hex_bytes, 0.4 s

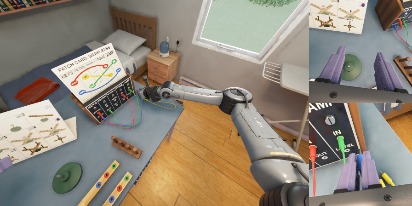R -106 567 520, -53 57 63, 76 0 64, 11. L -432 333 28, -24 77 60, 93 -1 38, 50. Base. Camera 688, 0 81 59, 100 0 0

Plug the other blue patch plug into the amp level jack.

7357E39CA99C80E6F0FFF800800800800800800776800800800
